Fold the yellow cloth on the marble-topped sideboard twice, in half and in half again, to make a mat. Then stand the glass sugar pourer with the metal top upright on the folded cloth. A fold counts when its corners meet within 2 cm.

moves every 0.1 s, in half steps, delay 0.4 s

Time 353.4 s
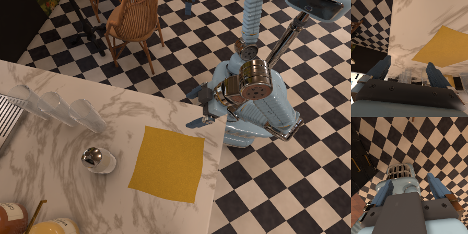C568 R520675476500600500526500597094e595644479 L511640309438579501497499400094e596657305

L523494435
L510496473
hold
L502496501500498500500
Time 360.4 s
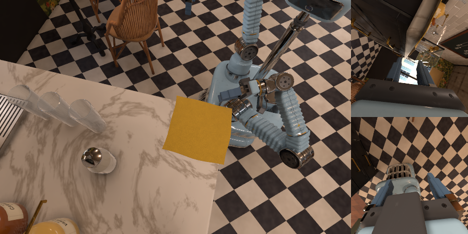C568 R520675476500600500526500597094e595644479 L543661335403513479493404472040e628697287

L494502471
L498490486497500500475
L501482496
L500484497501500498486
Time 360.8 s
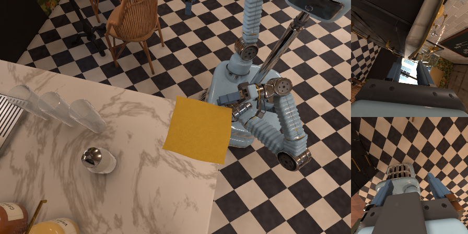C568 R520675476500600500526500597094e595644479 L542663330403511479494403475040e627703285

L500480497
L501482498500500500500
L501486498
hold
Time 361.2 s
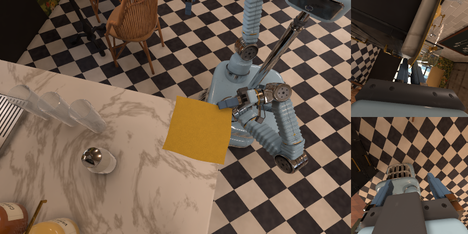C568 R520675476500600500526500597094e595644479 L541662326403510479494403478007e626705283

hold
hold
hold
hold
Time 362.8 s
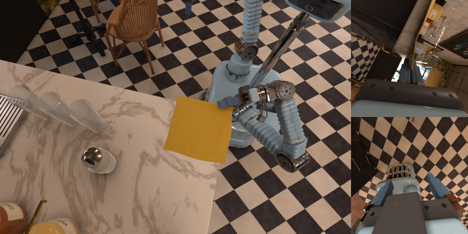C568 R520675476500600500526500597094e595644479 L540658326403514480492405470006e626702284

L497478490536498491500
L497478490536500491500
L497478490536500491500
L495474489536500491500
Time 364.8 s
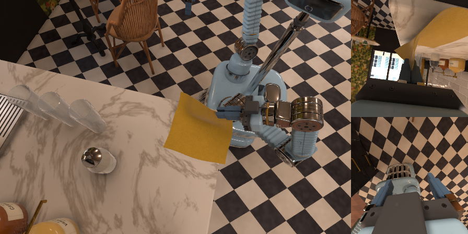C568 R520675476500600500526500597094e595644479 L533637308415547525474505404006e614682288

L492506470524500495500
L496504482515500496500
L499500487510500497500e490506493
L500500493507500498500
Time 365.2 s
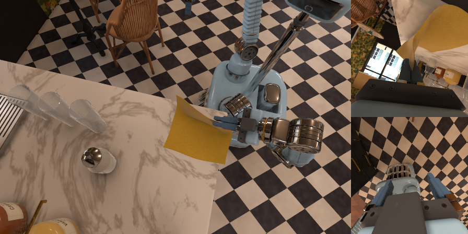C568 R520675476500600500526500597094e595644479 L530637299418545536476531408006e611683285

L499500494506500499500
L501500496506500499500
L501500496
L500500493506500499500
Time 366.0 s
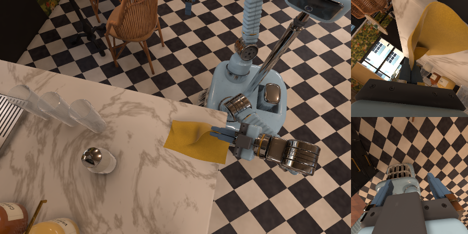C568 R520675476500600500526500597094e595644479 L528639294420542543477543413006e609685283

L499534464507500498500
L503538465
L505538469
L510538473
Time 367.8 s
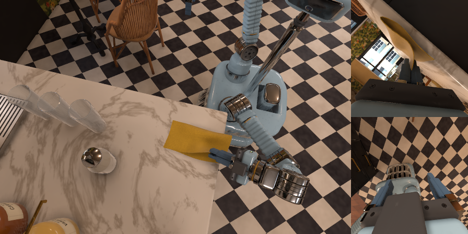C568 R520675476500600500526500597094e595644479 L529654281421540546478550417006e611698278

hold
hold
L503494500497500500510
L513476489485500504500
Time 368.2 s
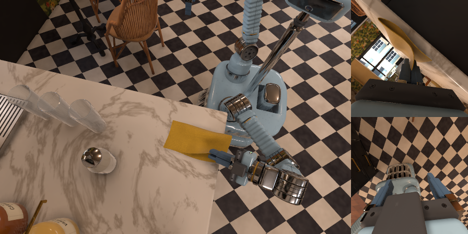C568 R520675476500600500526500597094e595644479 L529655280421540546478550417007e611698278

L524456478471500509504
L530456475463500510500
L529470481464498509500
L525486486463498507500
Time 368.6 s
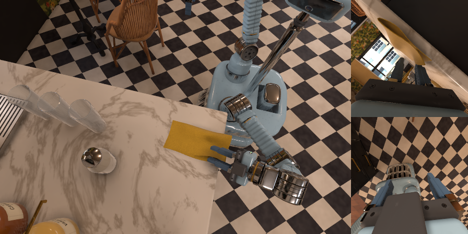C568 R520675476500600500526500597094e595644479 L529654280421541545477548415030e611697279

L524494490462498505503
L525498493460498503500
L524498495462496502500e517498510
L524498495462496502500e516496509
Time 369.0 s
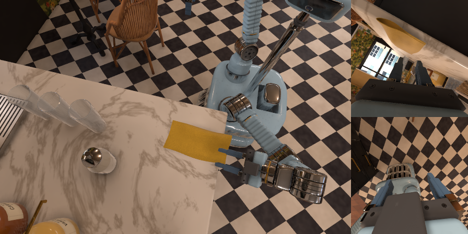C568 R520675476500600500526500597094e595644479 L535648275418546534476525406034e611691281

L524500495461496499500e517496510
L524500495461496496500
L522500496459496495503
L522498496458494494500
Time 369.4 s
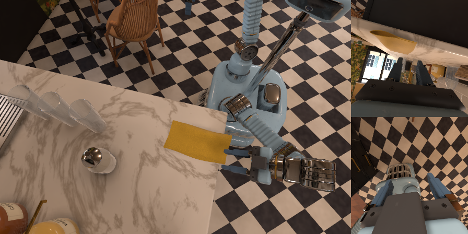C568 R520675476500600500526500597094e595645479 L539649274416551519477499403037e615690283

L521498498458494494500
L521496498459494492500
L520496497459496492500
L520496497459494492500e517500510
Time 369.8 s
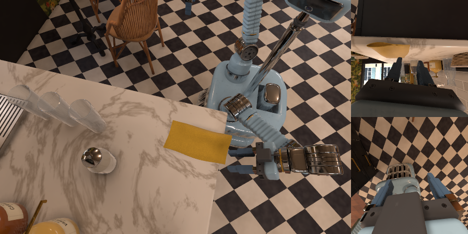C568 R520675476500600500526500597094e595644479 L543649273417556502479474406040e619689286

L517498497460494491500
L516498499460494491500
L513496499460494491500
L513494499461494492500
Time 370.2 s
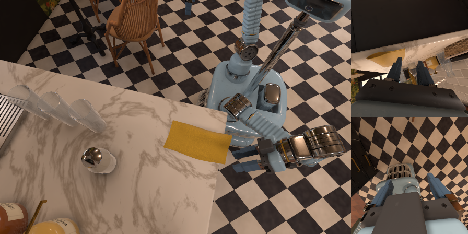C568 R520675476500600500526500597094e595644479 L546649272420558483481450416040e623688289

L512494501464496491500
L509496501464496491500
L507496500464496491503
L506500499463496493500
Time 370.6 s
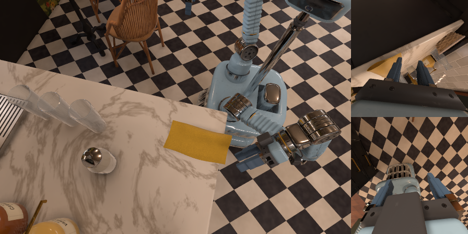C568 R520675476500600500526500597094e595644479 L549649271425556465481430431040e627688291

L506506502465496494500e514520501
L505512504464498496500
L505516504464498496500
L504522501462498495500
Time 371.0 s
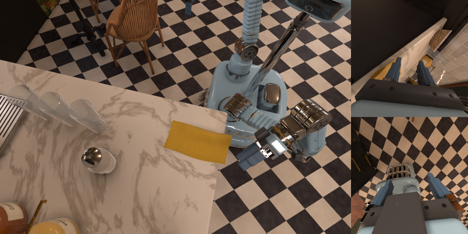C568 R520675476500600500526500597094e595644479 L550649271429550450478417449043e631689293

L504526501462498495503
L503528502459498495500
L503530502459498495500e521556495
L503530502459498495500e519562494
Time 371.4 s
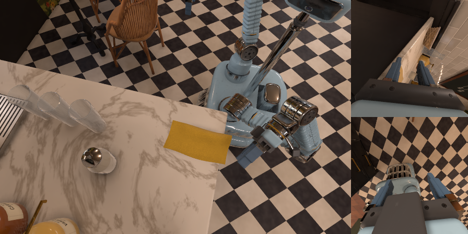C568 R520675476500600500526500597094e595645479 L551652271431540439476408467043e633694293

L503528502461498496500e516562495
L502518504474498498500
L502506504488500499500
hold
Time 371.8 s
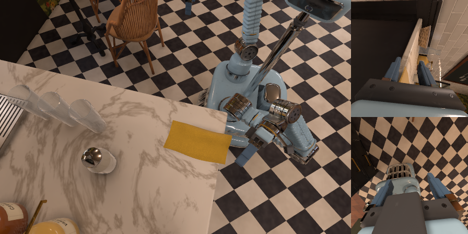C568 R520675476500600500526500597094e595644479 L551659272433522429473404496046e639706293

hold
hold
L491502506502500501500
L479508512502500504500
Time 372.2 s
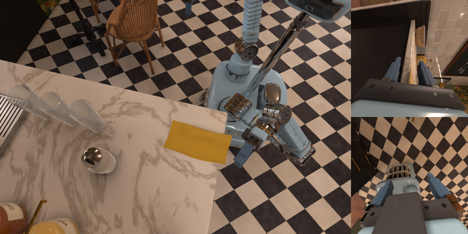C568 R520675476500600500526500597094e595644479 L552661272434513426472404508046e640711292

L471510516501500506500
L470510518502500507500
L471508519502500507500
L473508517502500507484
L482498511
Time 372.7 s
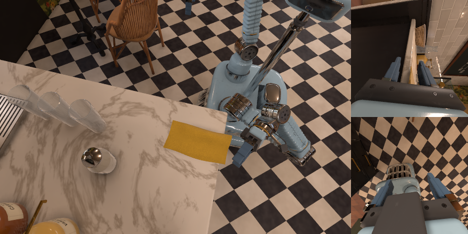C568 R520675476500600500526500597094e595644479 L549662273434513426473404507046e639710292

L491488506499500502476e486486495
L496478502
L496478502500500500483
L496478502
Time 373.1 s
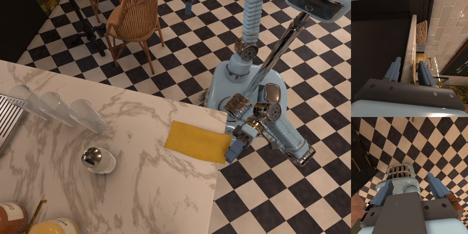C568 R520675476500600500526500597094e595644479 L544664276433511426478403505032e637708291

L496480502
L496484502
hold
hold
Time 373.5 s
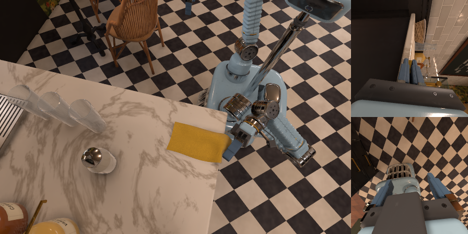C568 R520675476500600500526500597094e595644479 L543662277433511426478403506002e636705290

hold
L514484498
L522470496498500499510
L520454497499500492506
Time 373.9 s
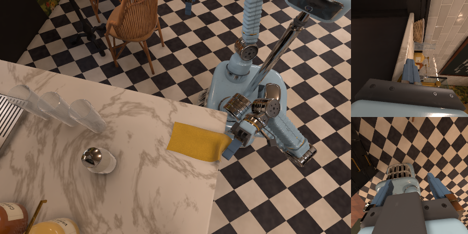C568 R520675476500600500526500597094e595644479 L542659277433511426478403505000e635703291

L507448500499502482500e487452508
L496450502495504469500
L492460504493504463509
L487474508494504461500
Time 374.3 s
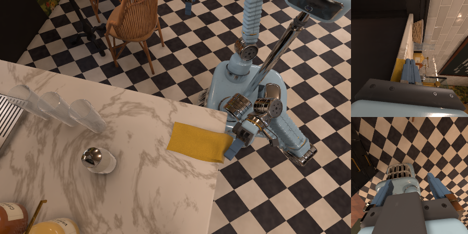C568 R520675476500600500526500597094e595644479 L544656276433511426477403506010e636701292

L481484513493504463512
L471492516493504463500
L463494520494502464507e462440515
L457496525494502464500e454436516
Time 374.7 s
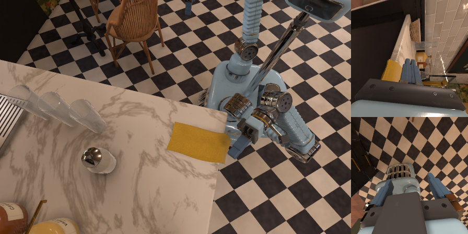C568 R520675476500600500526500597094e595644479 L543648277435523427458410509010e632689295

L453496527494504464506e450436518
L453498527494504464500e449438522
L453498527494502464506e447440526
L458498527494502464500
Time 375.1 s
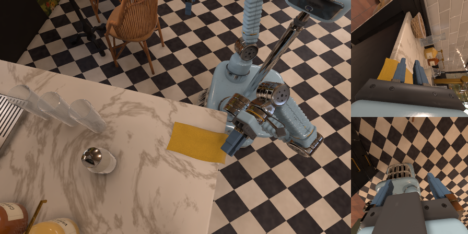C568 R520675476500600500526500597094e595644479 L537647280441535428437423514023e625677298

L462498525496502465506e452444535
L466500522496502465500e456450537
L469500519496502465506e459452539
L471500519496504465500e456458537
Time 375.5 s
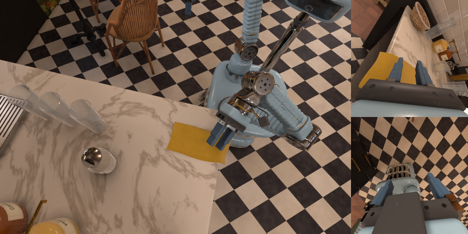C568 R520675476500600500526500597094e595644479 L528647285450546427421442518035e615665303

L474500518496504465506e457462538
L475502517494504464500
L475502517494504464507
L475504517494504464500
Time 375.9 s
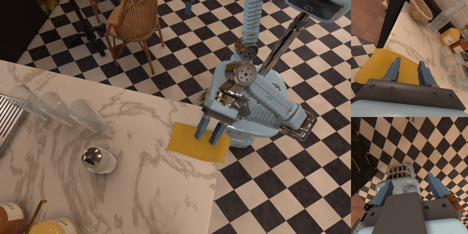C568 R520675476500600500526500597094e595644479 L521647289461555426409463520047e607656310

L479504515495504466500
L489502509495502476500
hold
hold
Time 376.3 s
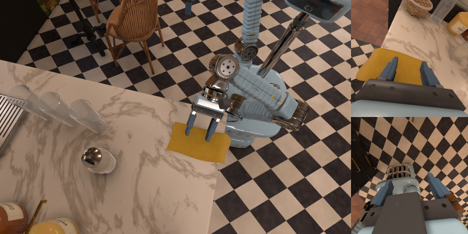C568 R520675476500600500526500597094e595644479 L516648293473561425404487524060e598650316

hold
hold
L501512496
L498526489
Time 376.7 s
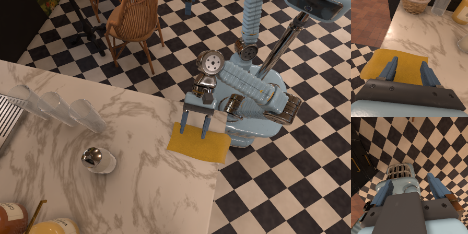C568 R520675476500600500526500597094e595644479 L514649294481562424403501525060e593649318

L497536483
L499536484502502501500
L500532490
L501524496
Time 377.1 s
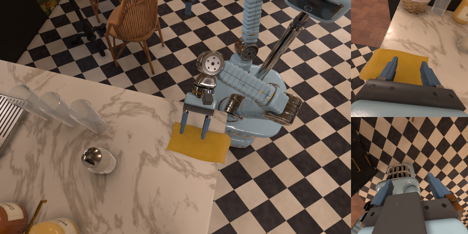C568 R520675476500600500526500597094e595644479 L513651294480562424403500525060e594649318

L494514501500498500500
L488504503500496500500
L484500505500496500500
L484500505500496500500
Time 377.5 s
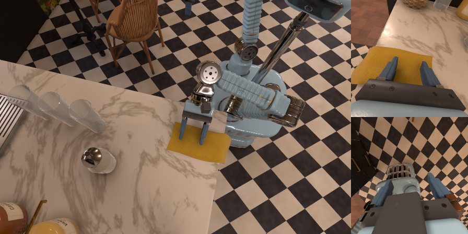C568 R520675476500600500526500597094e595644479 L513658291479562424403500526060e597650316

L490500503
hold
hold
hold
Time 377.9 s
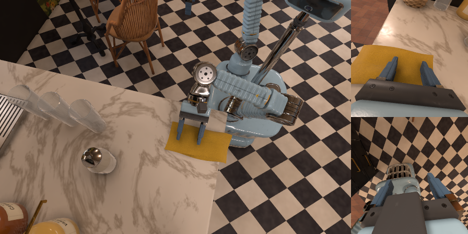C568 R520675476500600500526500597094e595644479 L510659292481561423403500523060e594649317

L500488500
L503474500502500501497
L512468497501500508500
L525472493503498517500
L541478488503496527500
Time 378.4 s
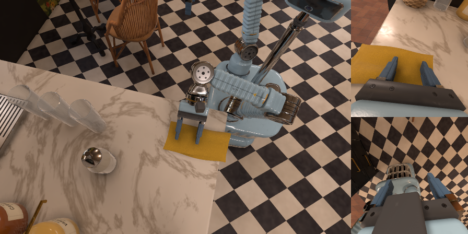C568 R520675476500600500526500597094e595645479 L510658292482561423403500523060e593649318

L551480485504496532500
L559480481503496540500
L561482480504496542497e578544468
L561484480505496544500
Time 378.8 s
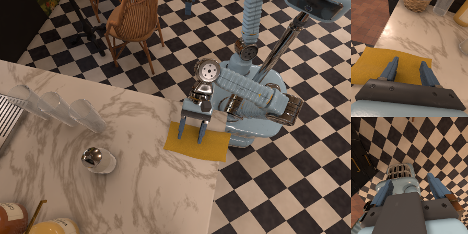C568 R520675476500600500526500597094e595645479 L513654291477561424403491522057e597650316

L561486480505496544500
L560486482505496544500
L557488482505496544497
L556488481505496544500
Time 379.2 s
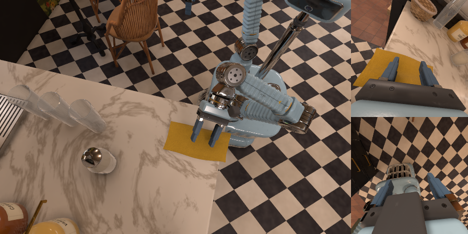C568 R520675476500600500526500597094e595644479 L524651287463555425409464519054e612658311

L555490483505496544500
L549492484504496542500e551564480
L545498486504496542497e547566480
L538508485504496542500e544570480
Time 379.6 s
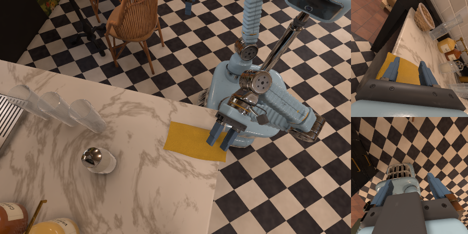C568 R520675476500600500526500597094e595644479 L535649283450545426423438515051e626669307

L535520486505496541500e543574485
L531534488505496541500e543582485
L528542488505496541500e539586487
L524544490505496538500e534586488
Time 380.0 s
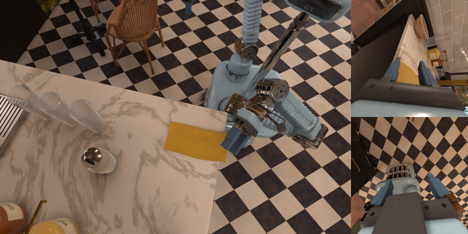C568 R520675476500600500526500597094e595644479 L544649280441531425443418511048e636682303

L520540493504496532497
L512524497503498520500
hold
hold
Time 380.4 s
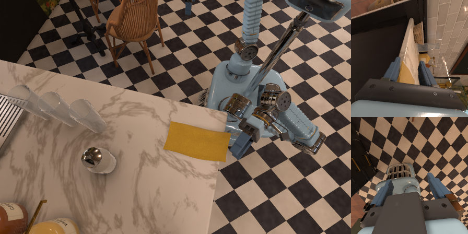C568 R520675476500600500526500597094e595644479 L549656278437517425467406507048e643698300

L500498500
hold
hold
hold
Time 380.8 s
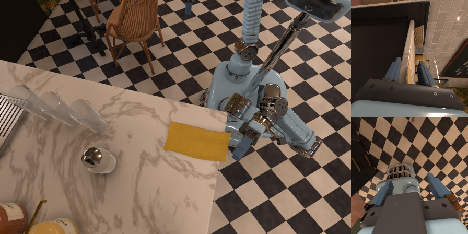C568 R520675476500600500526500597094e595645479 L550660277436512424475403505045e645704300

L486496505499500502500
L471498509499500504500
L460498511499500504500
L461498509501498506491
L474496508
L489494505500500503485
L499494502
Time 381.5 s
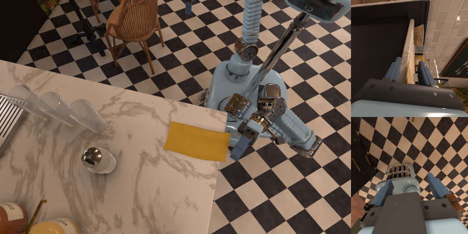C568 R520675476500600500526500597094e595645479 L548660278436512424476403506045e644702299

L500494500
hold
L502496501498500499488
hold
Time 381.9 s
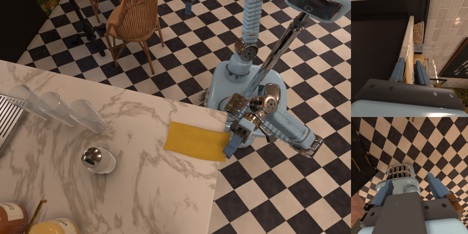C568 R520675476500600500526500597094e595645479 L543660279436510424478403505023e642698299

L502496501500500500500
hold
L500498500500500500490
hold
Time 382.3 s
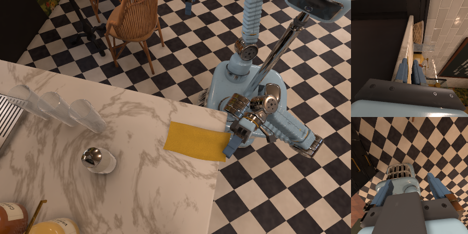C568 R520675476500600500526500597094e595645479 L542659279436510424478403505010e641697299

hold
L502496501
hold
hold
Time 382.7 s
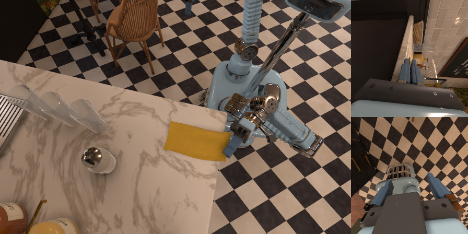C568 R520675476500600500526500597094e595645479 L542659279436510424478403505006e641697299

hold
L500492500497500488500
L499486502493500473500e491468506
L498480503490500463500
L496478502491500461500
L494476501491500461500
L493476502491500461500
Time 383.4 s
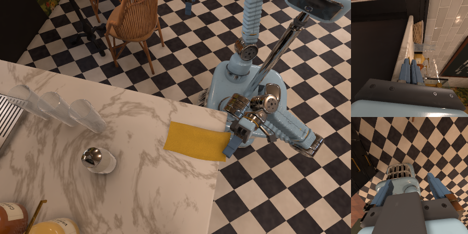C568 R520675476500600500526500597094e595644479 L542658279437514424470405507006e641695299

L492474504493500463500
L490474503493500463500
L489472505493498463500e465446514
L489472505493498463500
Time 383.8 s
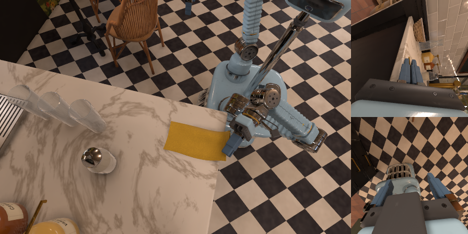C568 R520675476500600500526500597094e595644479 L541654279442525422447416513006e637684303

L486468505491498464500
L483466503491500464500
L478462504491500464500
L474462506493500463500
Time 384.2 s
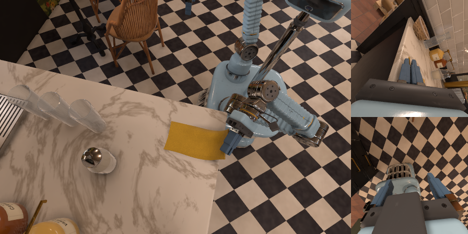C568 R520675476500600500526500597094e595644479 L539650280450535421428433516006e631674306

L473462507491500461500
L471464509490500463500
L470466508490500463500
L470468508490500463500
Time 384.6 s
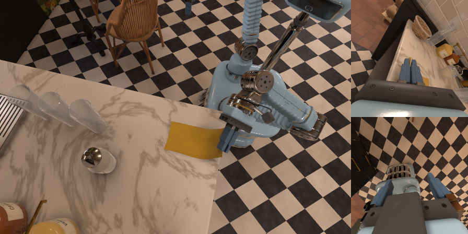C568 R520675476500600500526500597094e595644479 L535643281459542419414454519006e622663310

L468472506491500464500e441458536
L465472507491500464500e439462537
L463476507491500461500
L461478509491500461500
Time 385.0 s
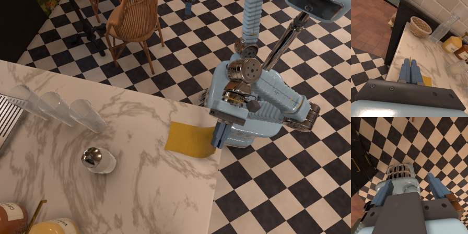C568 R520675476500600500526500597094e595644479 L528637282471546416405478521006e611654315

L459486509491500461500
L456494510491500461500
L450502511491500461500
L449510512490500463500
